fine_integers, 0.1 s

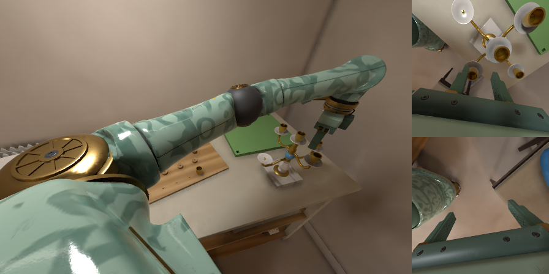R 304 -399 771, 0 0 -100, 58 -82 0, 110. L 625 111 1057, -1 0 -100, 99 13 -1, 46. Base. Head 50 41. Camera 117 64 1391, 48 58 -66, 77 -64 0
30386,-39942,77145,29929,9548,29,11000,62522,11117,105699,-20735,-23551,134,4629,0,0,0,8742,7168

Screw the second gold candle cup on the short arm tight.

30387,-39911,77156,29928,9548,28,11000,63909,14421,106545,-20749,-23527,117,4629,-1,1,0,8740,7168
